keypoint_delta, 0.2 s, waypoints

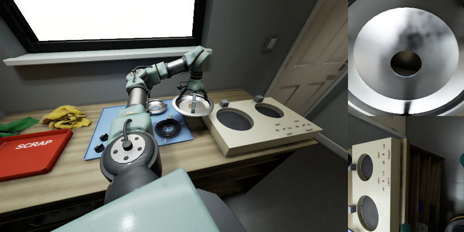R 683 223 151, 29 75 59, -30 66 -69, 142, tips 0 -82 147, 71 41 147, -71 41 147. L 107 373 558, 0 100 0, -80 0 59, 142, tips 0 91 142, 79 -45 142, -78 -45 142. Base. Head 64 40. Camera 1528, 0 65 76, 100 0 0

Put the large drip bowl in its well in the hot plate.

R500500500 L560499491504501502500498497t500514491i518489485m483490487 B500500500
